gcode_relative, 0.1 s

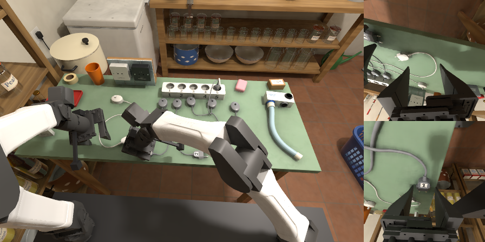R 331 162 838, 4 48 -88, -100 9 0, 53. L 345 331 885, 40 -12 -91, -22 95 -22, 75. Camera 26 4 1496, 57 3 -82, 6 -100 0

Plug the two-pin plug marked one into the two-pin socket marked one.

T1 G91 G1 X0.1 Y0.0 Z0.0 A0.2 B0.2 C0.1 S52.8
